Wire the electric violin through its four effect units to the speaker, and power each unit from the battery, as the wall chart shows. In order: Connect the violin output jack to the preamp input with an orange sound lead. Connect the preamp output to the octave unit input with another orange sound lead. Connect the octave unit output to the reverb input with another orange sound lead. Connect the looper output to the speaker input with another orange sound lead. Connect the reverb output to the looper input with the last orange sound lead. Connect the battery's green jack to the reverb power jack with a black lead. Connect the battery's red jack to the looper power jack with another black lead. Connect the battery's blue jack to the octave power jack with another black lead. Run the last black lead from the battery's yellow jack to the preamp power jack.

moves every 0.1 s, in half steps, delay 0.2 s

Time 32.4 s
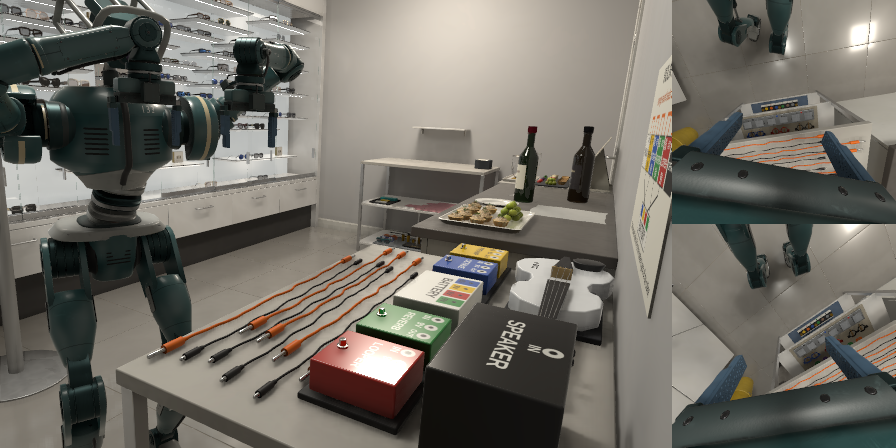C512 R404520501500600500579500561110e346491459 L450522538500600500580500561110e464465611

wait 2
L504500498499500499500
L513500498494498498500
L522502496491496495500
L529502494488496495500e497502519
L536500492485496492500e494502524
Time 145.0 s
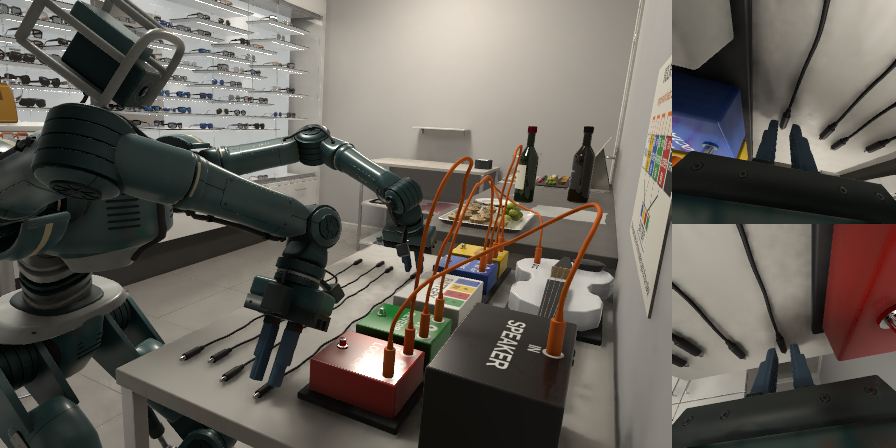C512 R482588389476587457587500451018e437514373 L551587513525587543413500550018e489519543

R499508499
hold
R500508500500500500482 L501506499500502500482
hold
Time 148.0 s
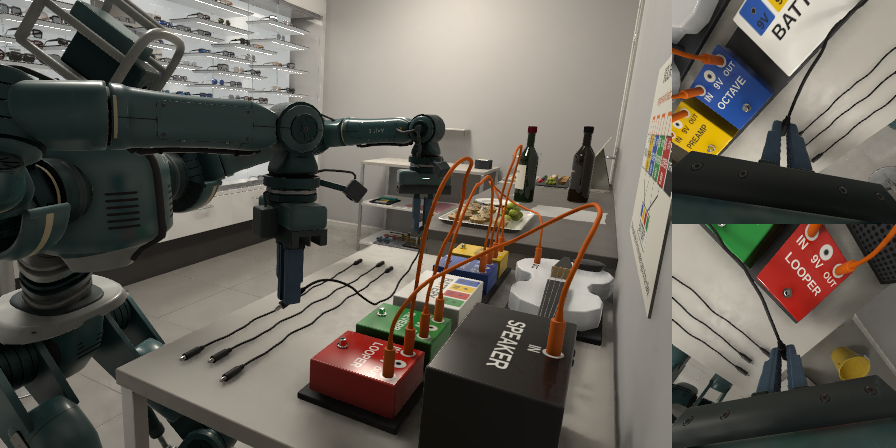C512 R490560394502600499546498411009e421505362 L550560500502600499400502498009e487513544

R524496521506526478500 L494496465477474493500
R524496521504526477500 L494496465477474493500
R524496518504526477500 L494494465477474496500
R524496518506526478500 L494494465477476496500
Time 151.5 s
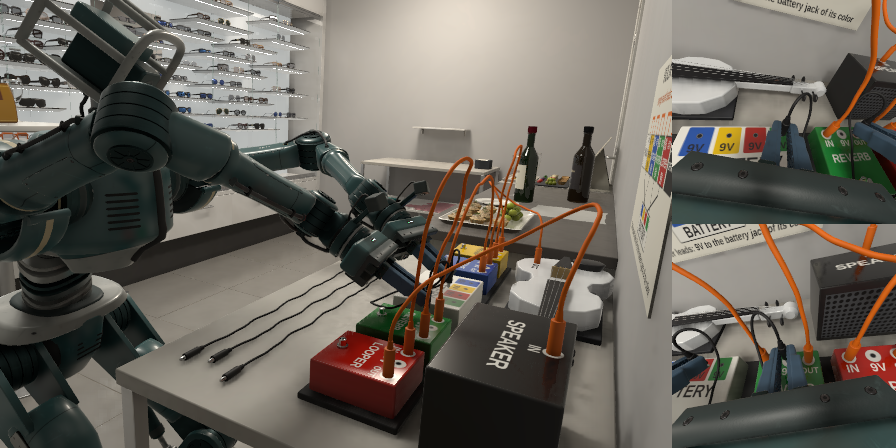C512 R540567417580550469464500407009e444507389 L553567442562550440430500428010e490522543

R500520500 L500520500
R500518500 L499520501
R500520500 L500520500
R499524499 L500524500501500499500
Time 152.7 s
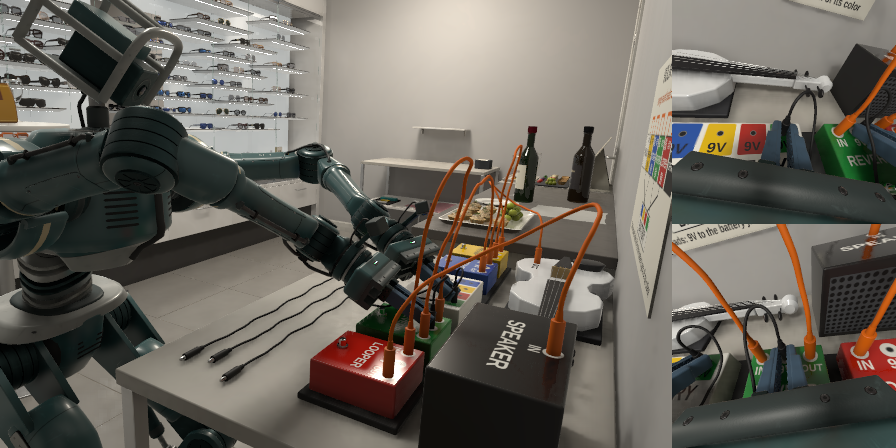C512 R542575416582547468464500407009e447514389 L555575440564547439430501428010e492530541

R500532500 L501530501
R500518500 L501518501
R500504500e496488502 L500504500
R500498500e498486506 L500498500
R500496500500500503500 L500496500
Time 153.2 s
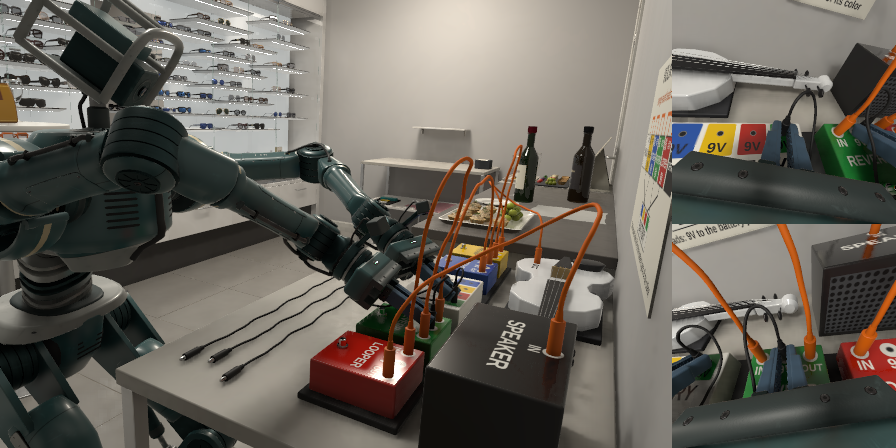C512 R542575416582548468464500407009e447514389 L555575440563548439430500428010e492529541

hold
hold
R500496500500500500510 L500496500500500500510
R500496500500500500509 L500496500500500500508
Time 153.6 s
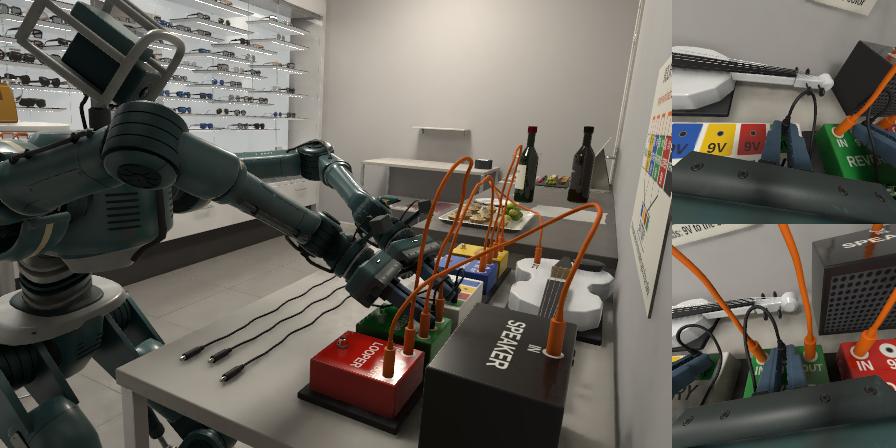C512 R542575416581550469464500407009e447512390 L555575440562550440430500428010e491527540

hold
hold
R496500502501500501500 L497500503501500501500
R489496503502500507500 L491496508503500505500
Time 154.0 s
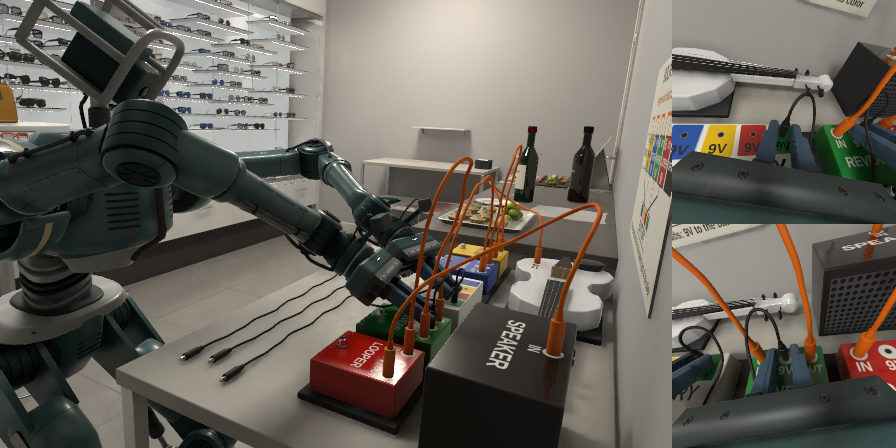C512 R542574416581550469464500407018e447512390 L555574440562550440430500428018e491527540

R476490508505500515500 L484490515509500511500
R463486515508498524500 L473484524517502517500
R450478517510492528500 L465478533520506520500e482432508
R442472518509486526500 L457474542520512520500
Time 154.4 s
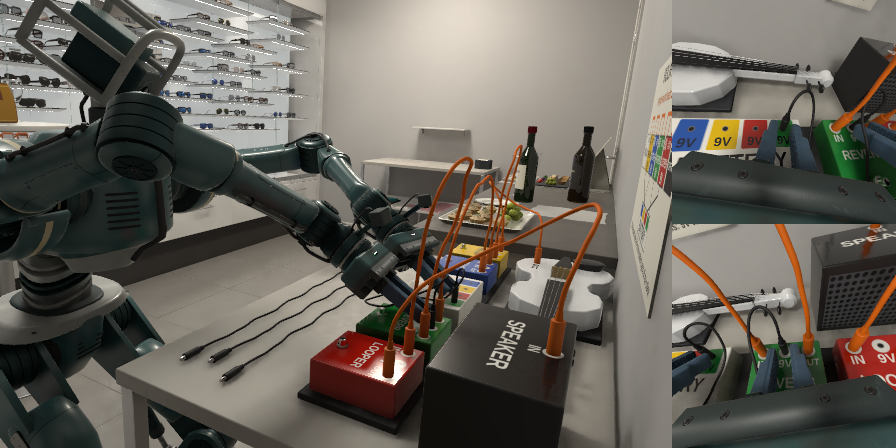C512 R538573417577557470464500407018e445510389 L553573442559556443430500428018e491523541

R436470515507480525500 L455472545521516519500
R433472515506476527500 L452472548521520519500
R437476511506476527500e460474464 L455476548519524517500
R446484503503476527500 L466484547521524516500
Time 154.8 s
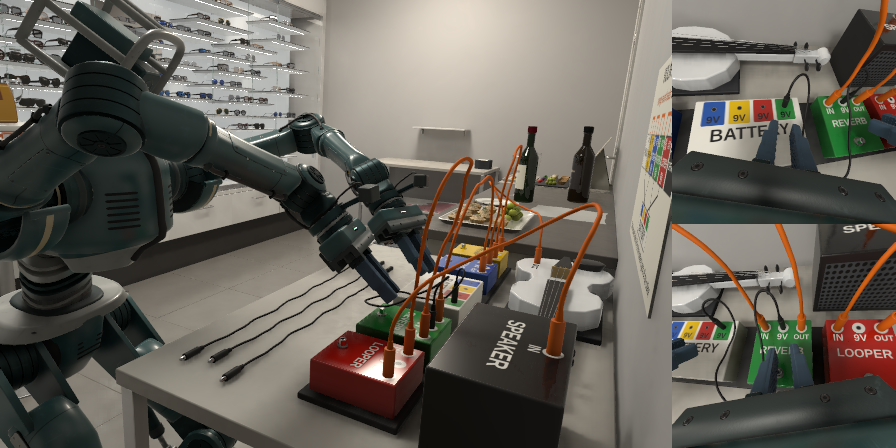C512 R525567421567572482475499403018e439502382 L544567452546572448424501435018e487512546

R454494494500474527500 L479492548523524513500
R461504487497474527500 L490502547525524511500
R465508485497474527500 L496508547525524511500
R466510484497474527500 L500510548526524510500
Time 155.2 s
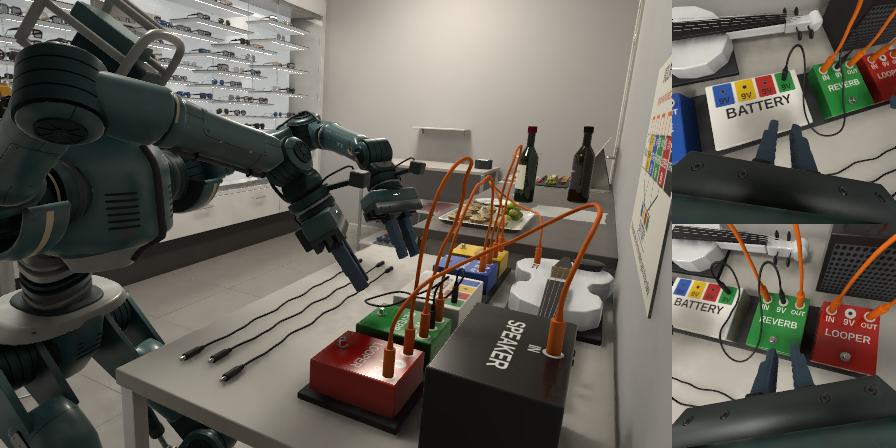C512 R514564421554584495494498400018e431499375 L537564462529584454414502450018e484511553

R466510484496474526500 L499508547525524508500
R465508482496474526500 L497508546523524510500
R464508484497474527500 L499508547525524511500
R466508484496474526500 L497508546526524510500
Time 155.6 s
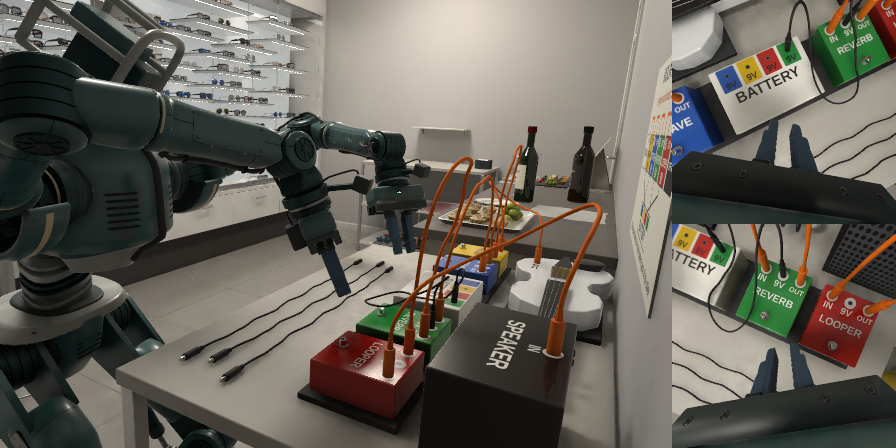C512 R507566418537593501514496401018e429502370 L537565472516593466406504467018e484512553

R466508484496474526500 L497508546525524508500
R465506485496474526500 L499508547525524508500
R465506482493476526500 L500508548527524505500e500488484
R463508481489476525500 L499506550527524503500
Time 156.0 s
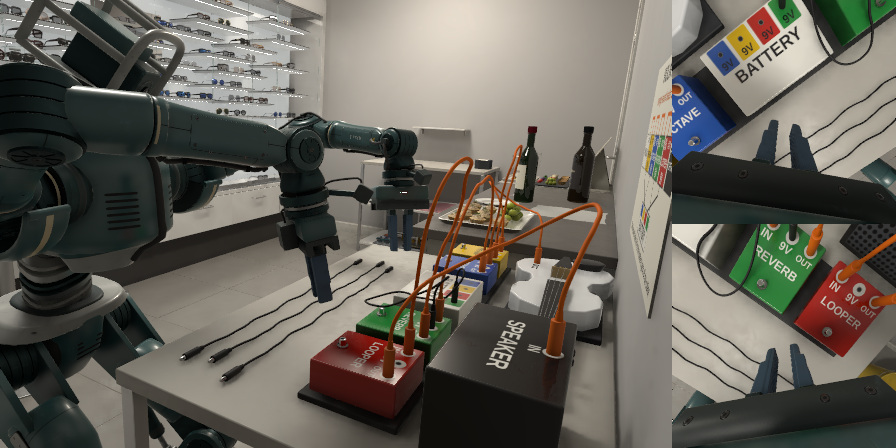C512 R499567414518598504534498406018e428504368 L537567483505598482401502484018e485512550

R463508481486474522500 L497506551525522498500
R465508482484474521500 L500508551527522497500
R465506482483474519500 L500508551527524497500
R463506481483476519500 L499506550527524497500
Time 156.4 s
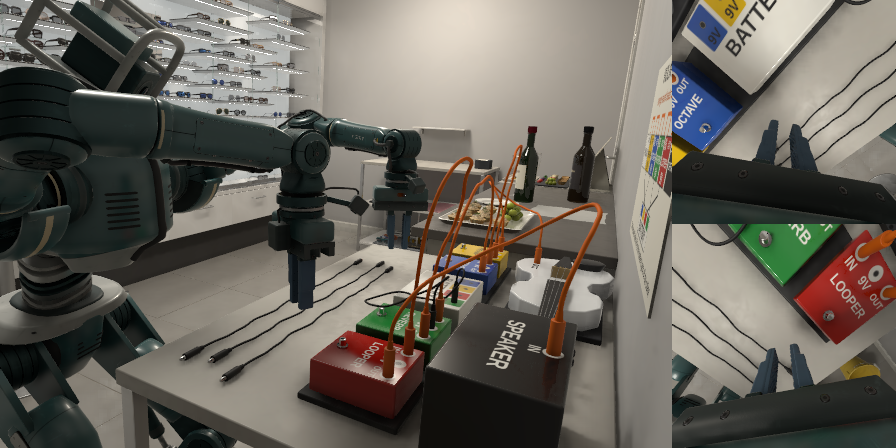C512 R491569410501600498551498414018e429505368 L537569493502600500400502502018e485510549

R463506481483476519500 L497506551525524496500
R463506481484474521500e505490512 L499506550525524496500
R463506481484474521500 L500508551527522497500
R462508482484474521500 L500508551527522497500
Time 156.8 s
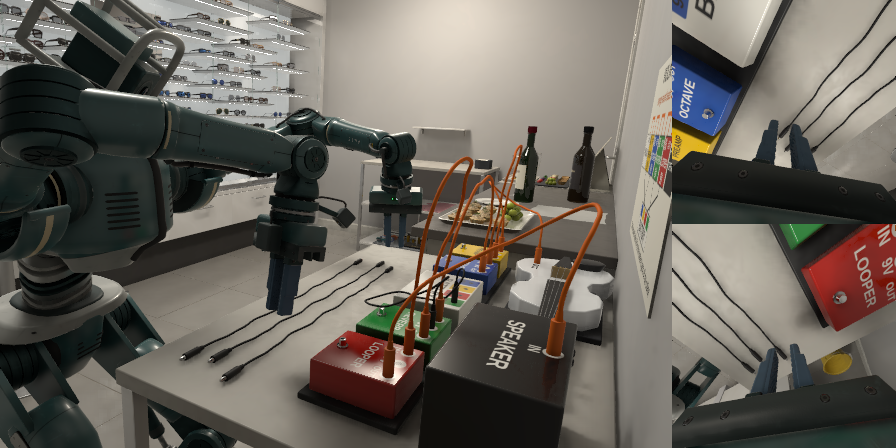C512 R484570406488598484567496426018e430504370 L537570504507598519402503521018e484509550

R465514482483476519500 L500514548525522496500
R468522482483478517500 L500524543522522493500
R472534483485480514500 L499536537519518493500e500518518
R475546483487482512500 L501546533518516495500e504526517
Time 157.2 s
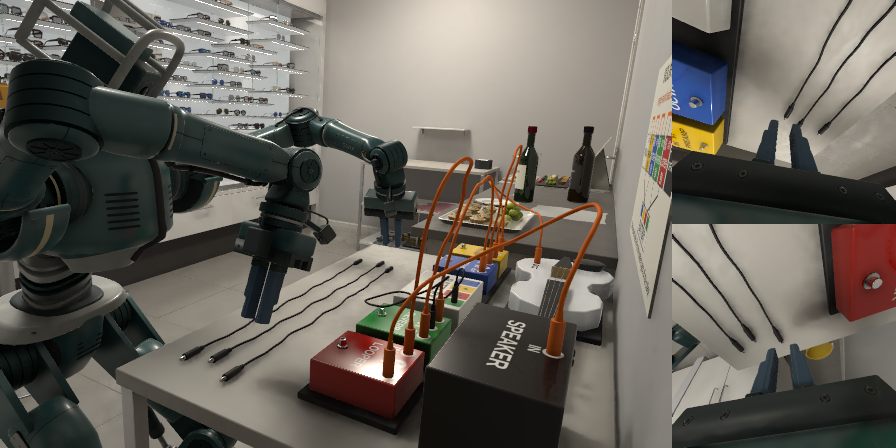C512 R476572402478593469580499440018e431503372 L537572515515593535407501537018e483508553

R481544486488486508500 L503544524512512495500e505526512
R487532491490490505500 L501530514508508497500e503518508
R491518495495494503500 L499518507504504498500e502516507
R497508497 L499508504e502514507
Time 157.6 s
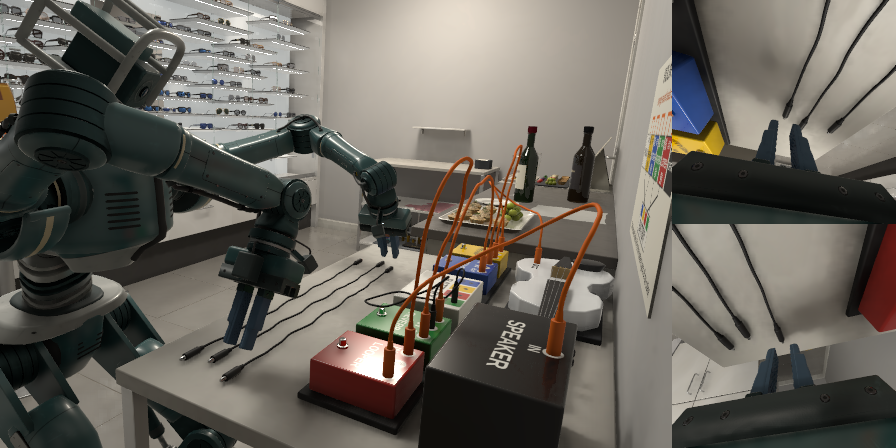C512 R471581399476587458587500450018e433505373 L538581521523587543412500547018e483512557

Le500510506
R500502500 L501500501
hold
R500500500
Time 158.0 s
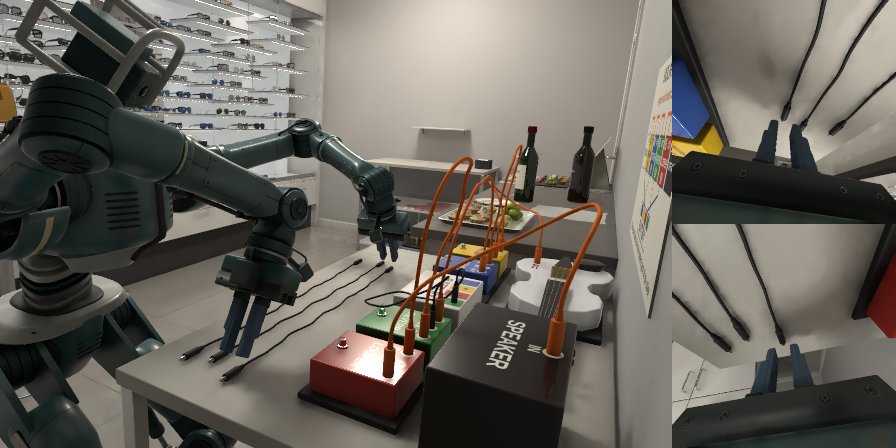C512 R470583398476586456588500452018e434506373 L537583521524587543412500548018e483515558

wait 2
R499506499 L501506501
R498512496 L503512503501502499500
R497520495 L502518504
R497524495 L500524503500502500500
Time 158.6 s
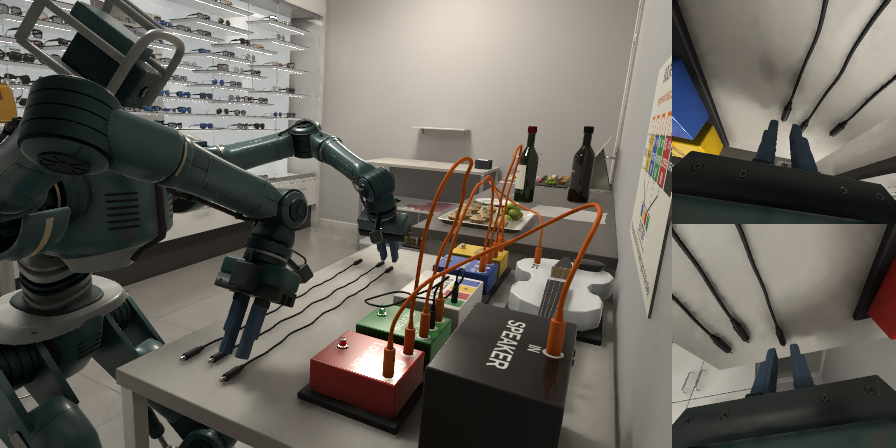C512 R470584398476587456588500452018e434507373 L538583522524587543413500548018e483516558

R497526497 L500526503
R499524499 L501524501
R500518500500498500500 L500518500
R500514500 L500514500
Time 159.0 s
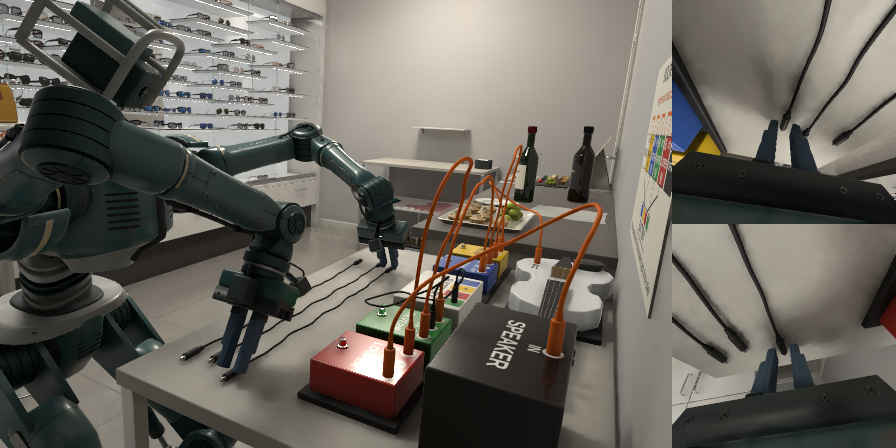C512 R469589397476587456587500452018e435509372 L538588522525587543413500550018e484518558

hold
hold
R500508500501500501482 L500506500500500500482
hold
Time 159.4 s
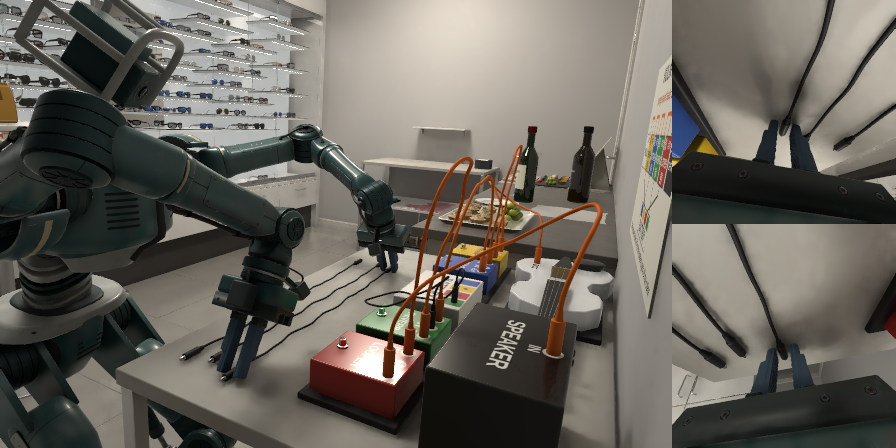C512 R469590397476586456588500452018e436510372 L538590522525586543413501550018e484519558

hold
hold
L504504498
R500498500 L503498497
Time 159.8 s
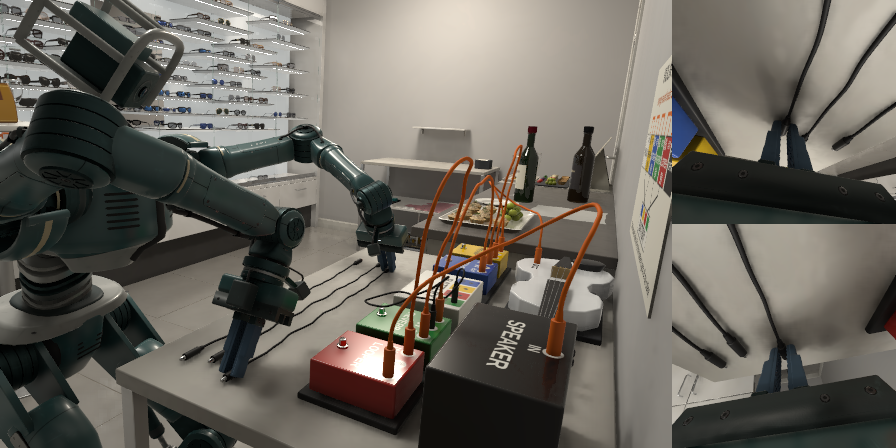C512 R469590398476586456588500452010e436510372 L538590522525586544413500549010e484519558

R500488500 L503486497499500501500
R503468500503504497500 L501468496496498502500
R504454498505508494500 L501454493494494500500
R507452495508514491500 L502452489489488503500
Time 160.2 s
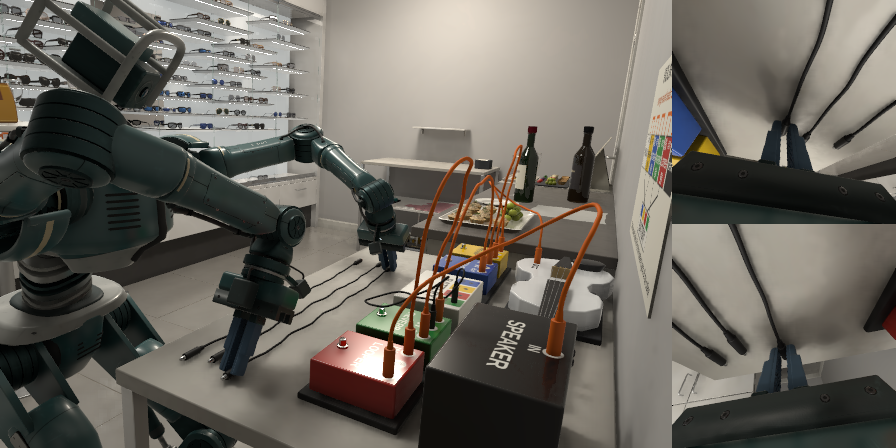C512 R470588397476587456588500452010e435510372 L538588522525587543413500549010e484518558

R511456494512520489500 L504456480485482505500
R514458491515524486500 L506460478479478506500
R512460489517526483500e463482475 L507460477478476504500
R514460491516526482500e463484475 L507460477476476506500
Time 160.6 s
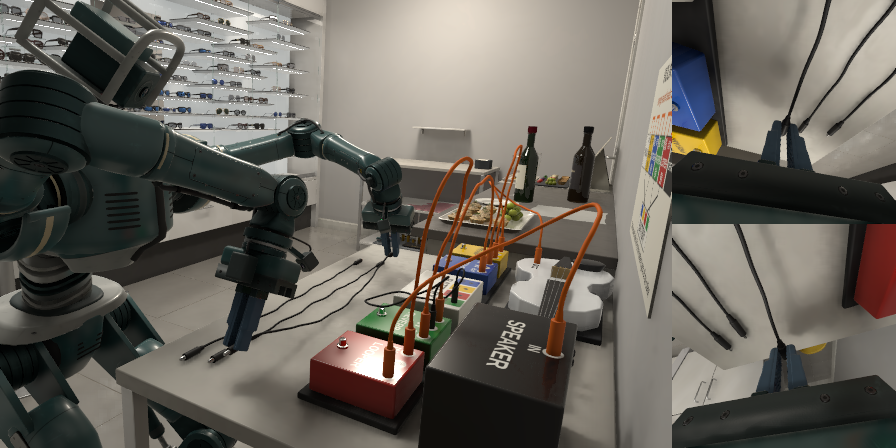C512 R471578397478591466581498442010e430506369 L539578519518591537408502540010e483515558

R514460491515526484500 L507460477478476507500
R514460491516526485500 L507462477478476507500
R515460489517526483500 L507462477478474504500
R515462489517528483500 L507462477478474504500
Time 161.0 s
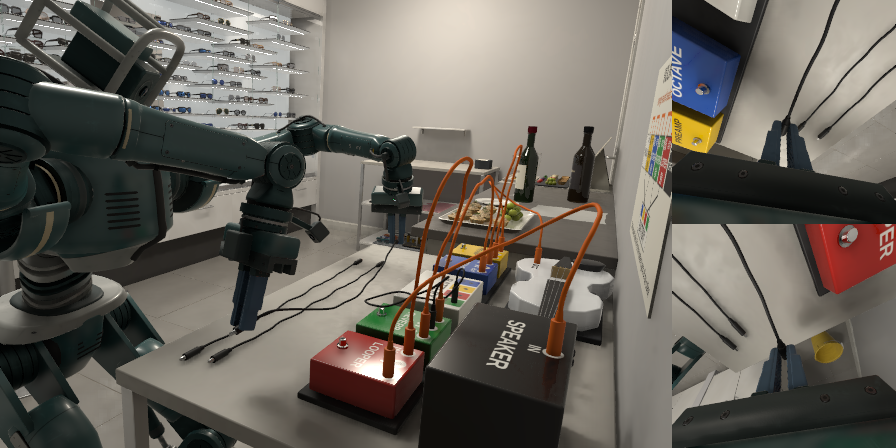C512 R474570394484597480568496427010e423503364 L540570514508597524403503522010e484514556

R514464491515528484500 L506464476478476504500
R514470494513526482500 L505470473477476501500
R514478496510526480500 L503478473479474500500
R515488498507528480500 L501486469479474497500
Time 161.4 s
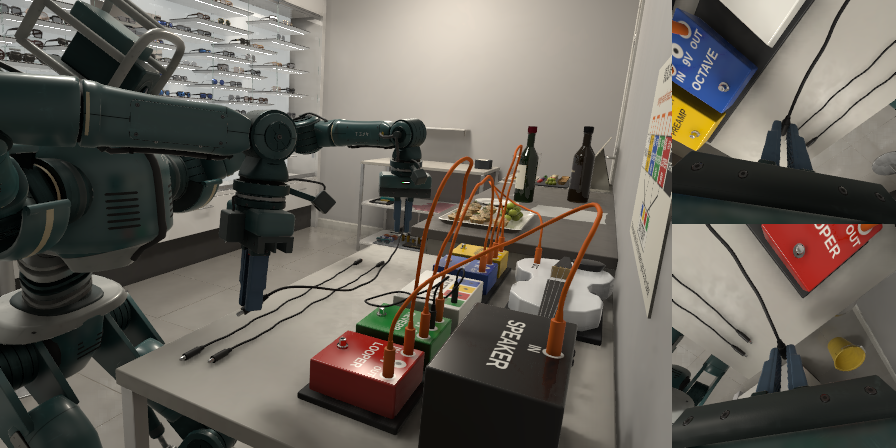C512 R477562392494600494551498414010e416503359 L541562509502600508400502503010e484513554

R517494499504528480500 L499494467478474494500
R516496500503528479500 L498498466480474493500
R514498499503526479500e478494494 L497496468480474493500e491498519
R516498500503526479500 L498496466480474493500e490496518
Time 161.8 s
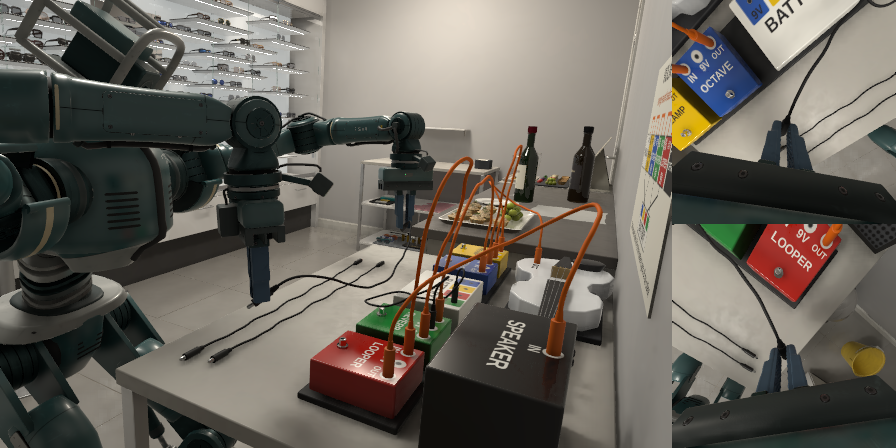C512 R481559392509600499532496405010e411503356 L541559502505600493401503483010e484513556

R516496500503528479500 L499496467480474493500
R516496500504528480500 L498498466480474493500
R514496499504528480500 L498496466478474491500
R514496499503528479500 L498494469478474491500
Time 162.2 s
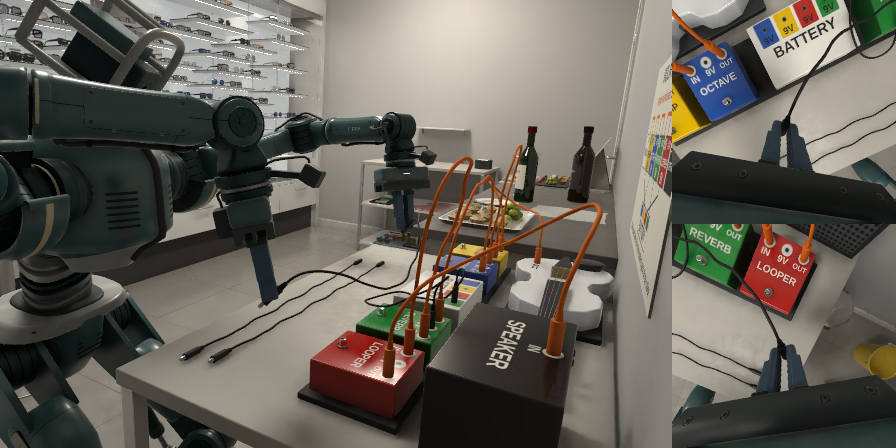C512 R484558392524597498512495401010e406502355 L541559495512597480407504464010e482513560

R516496500503528479500 L499494467480474493500
R518496500503528479500 L499496465480474493500
R521498500501526477500 L502498462480476490500
R527500503497524476500 L506500457481476486500
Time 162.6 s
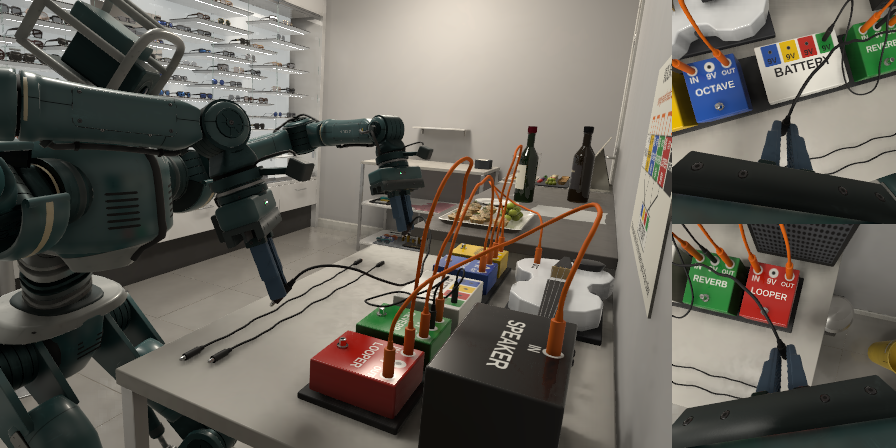C512 R487558392538592494490498401010e404502354 L540558487523592469416502446010e480514563

R536500505493524475500 L510500453481478483500
R540502506490524475500 L511502451480480480500
R542502507491522474500e534482528 L513502450480478480500
R543502506491520474500 L513502450480478480500
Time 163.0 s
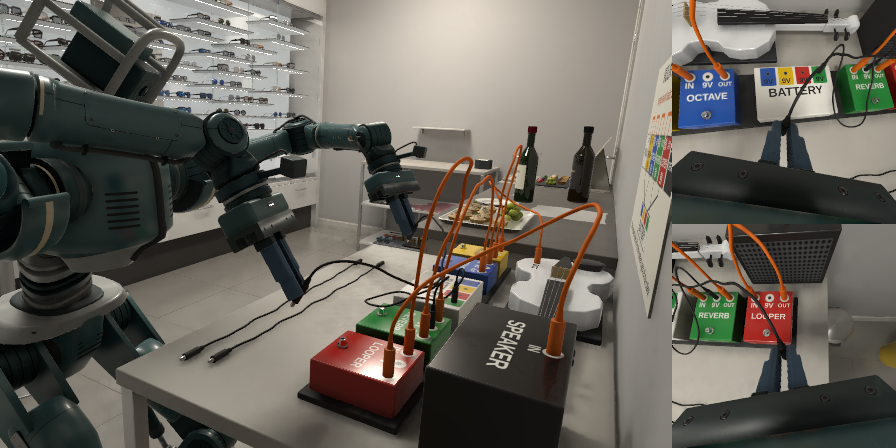C512 R494557392552584483471498404010e406500355 L542557478539583461427502432010e480514564

R543500506491522474500 L512502447480480480500
R543506506489520474500 L516508452482484478500
R544510504487516472500 L519514455480486477500e515508474
R547518501488510471500 L522522458482492476500
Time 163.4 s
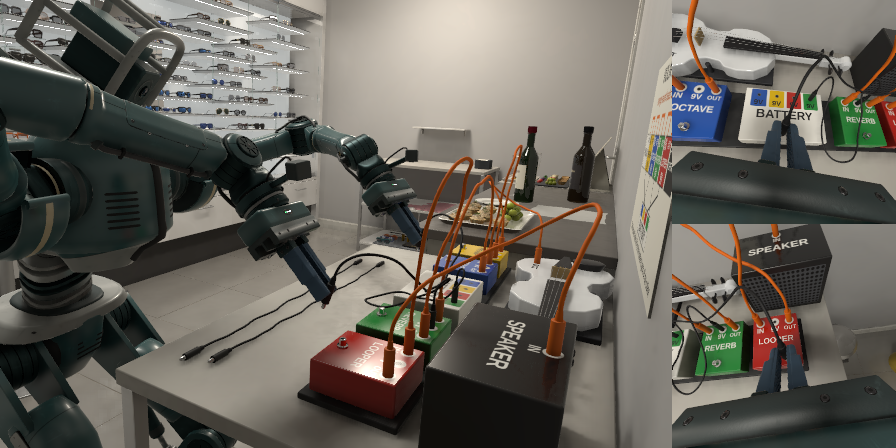C512 R503558394563571469456499410010e414498361 L544558467556570456438501422010e482514560

R545526497487504472500 L523528462483496477500
R535524496489502479500 L520522472488498484500
R523514499492500485500 L513514485492500488500
R511506499 L507506495
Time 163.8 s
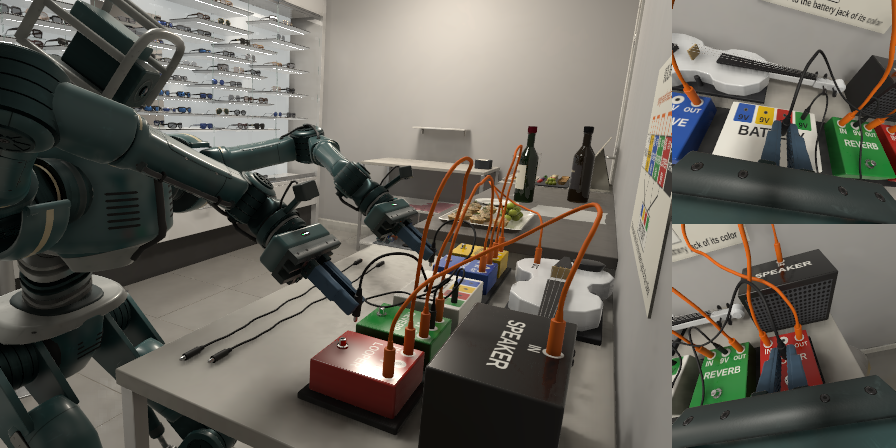C512 R513563394573554458451500413010e424501367 L548563458569554451442500418010e485519555

hold
L501500499
hold
R500502500
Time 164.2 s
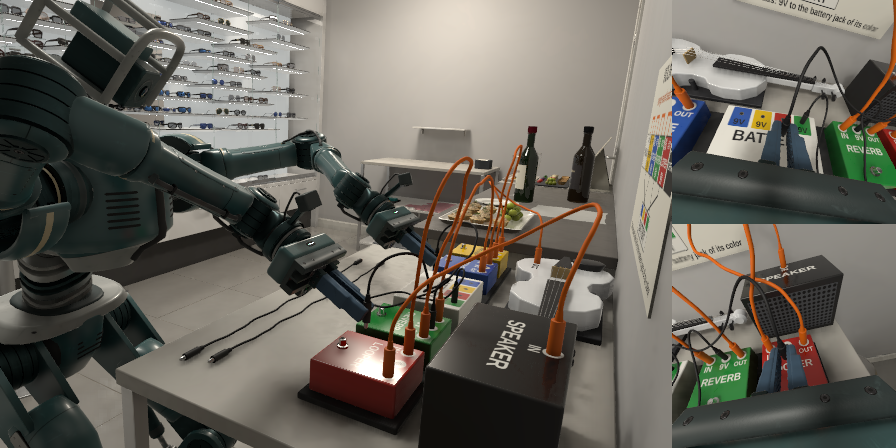C512 R515564394576550457451500413010e427503368 L550564457571550450442500418010e487522554

Re500494506
R500500500
hold
hold
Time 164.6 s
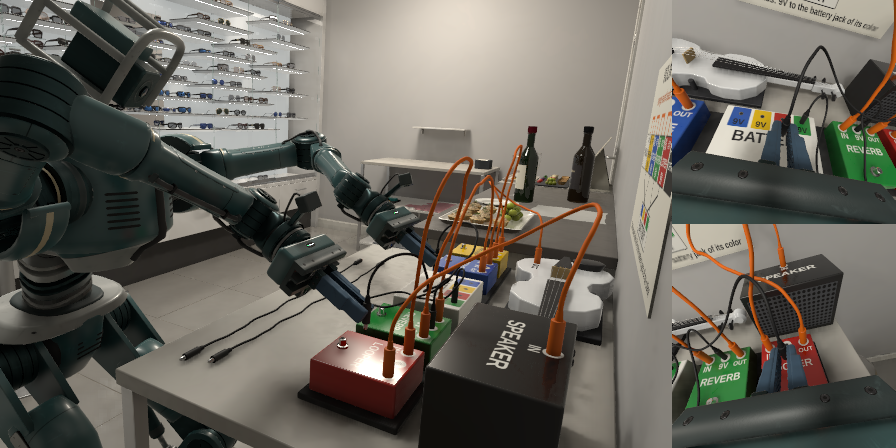C512 R515564394575550457451500413010e427503368 L550565456571550450442500418010e487522554

hold
R511502494 L511502494
R523508486 L523504483
R538514478 L535510472e513500461
R545516473 L543512469e513502458
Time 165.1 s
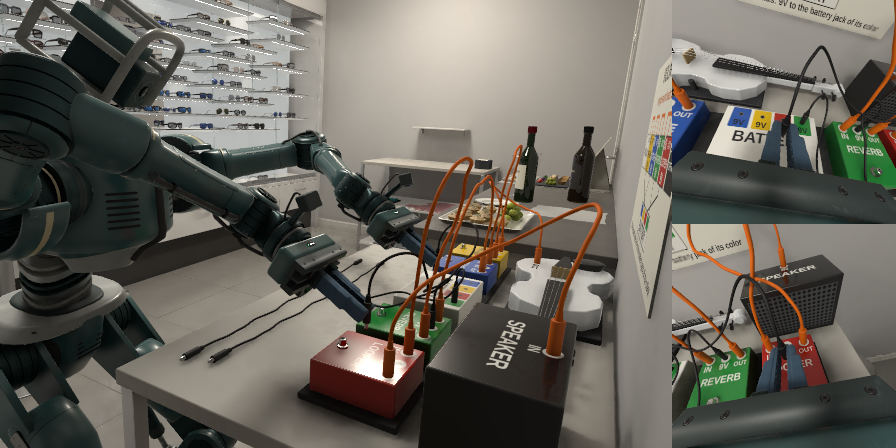C512 R516564393575550457451500413010e428503368 L550565456571550450442500418010e487523554

R538516478 L537512474e512506462
R525518484 L524516482e510510471
R511518494 L514518491e505510486
R504518498 L504520498
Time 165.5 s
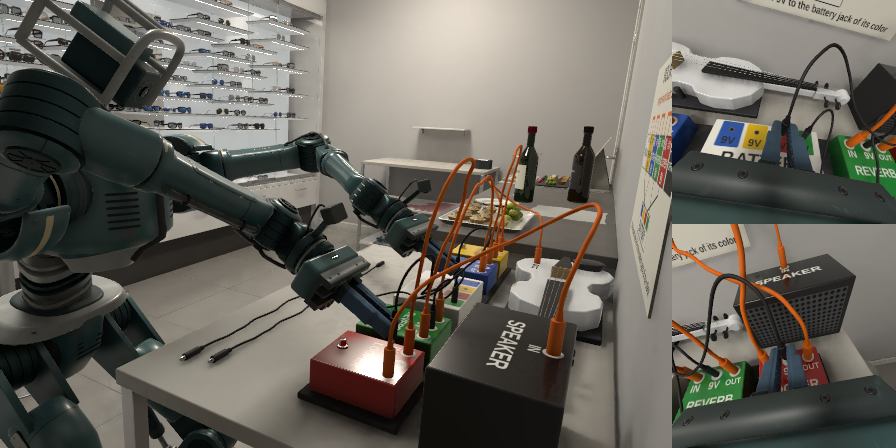C512 R524567388575550457451500413010e430506369 L558567450570551450442500419010e490523545

R500516500 L500518500
R500518500 L500518500
R500522500 L500520500
R500522500 L500522500
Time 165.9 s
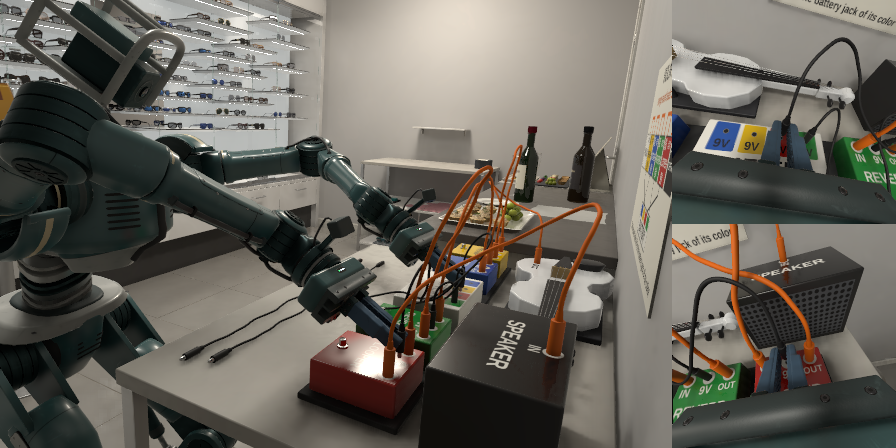C512 R526571388575550457451500413010e432509369 L560571449571550450442500418010e491526543

R500528500 L501528501
R500534500 L501536501
R500538500 L501540501
R500540500e507510504 L501542501
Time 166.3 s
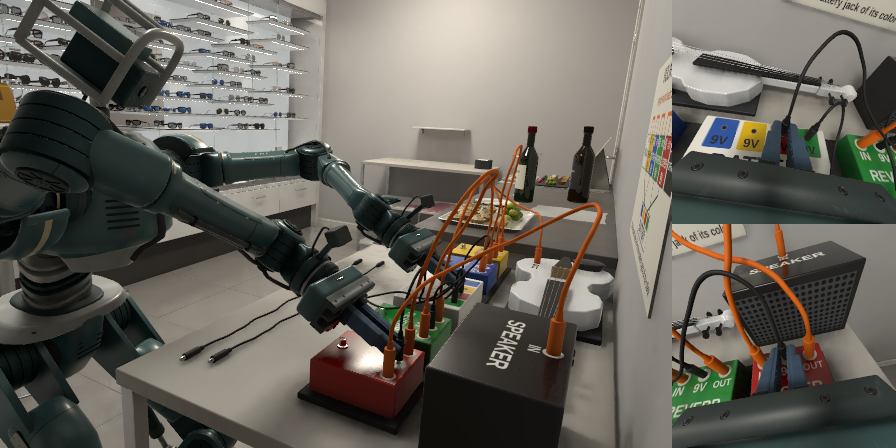C512 R526574388576548457451500413010e433511369 L560573449571549449442500419010e491529543

Re506504505 L501540501
R500532500
hold
hold
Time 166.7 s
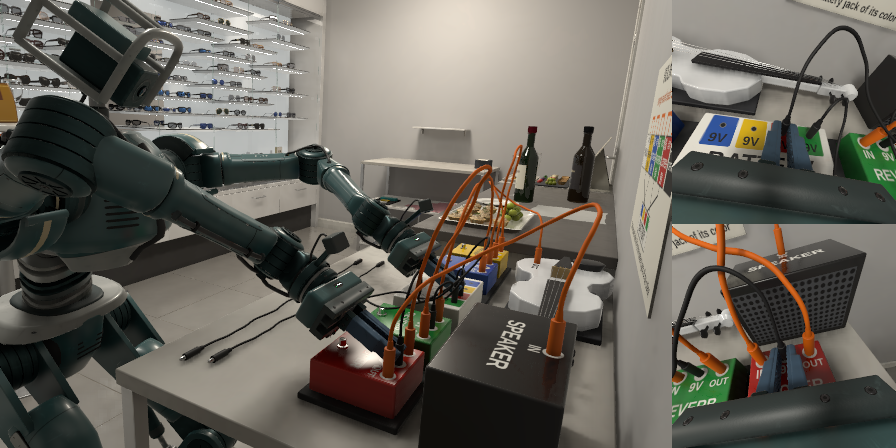C512 R526575388577546456450501413010e434512369 L560575449572547449442500419010e491531543

R500516500 L501518501
R500504500 L501504501e500480494
R500498500502500507500 L500498500e498478496
R500496500 L500496500
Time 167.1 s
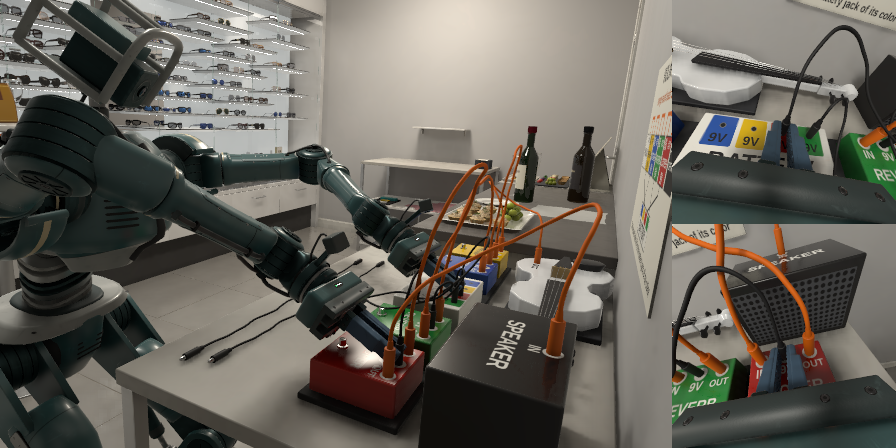C512 R526575388577547457450501413010e434512369 L560575449572548449442500419010e491530543

hold
hold
hold
R499496501500500500510 L499496501499500499510
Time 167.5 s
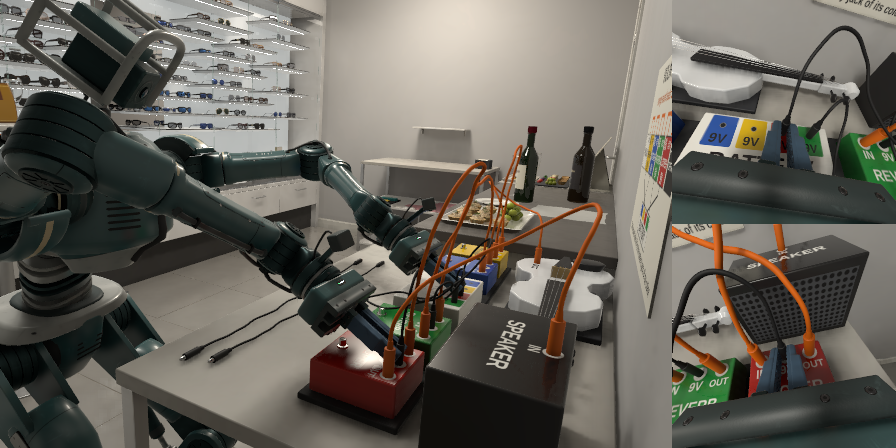C512 R526575388575550457451500413010e433511369 L560575449570550450442500418010e491528543

R499496501500500500508 L499496501499500499508
R497498500
hold
hold
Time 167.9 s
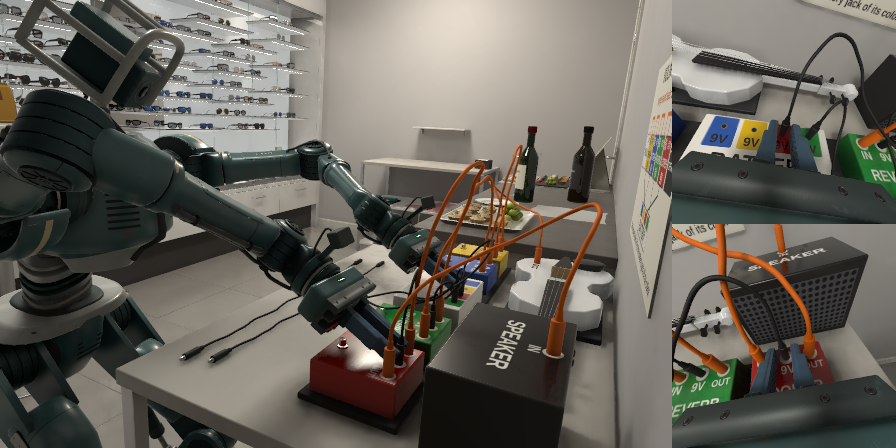C512 R526574388575550457451500413017e433510369 L560574449571550450442500418018e491528543

R495500503501500501500 L497498503503500503500
R488496508505500507500e493498493 L492496506505500507500
R475488513509500516500e484494485 L481490512508500512500
R463482518513498525500e475486480 L471486520512502519500
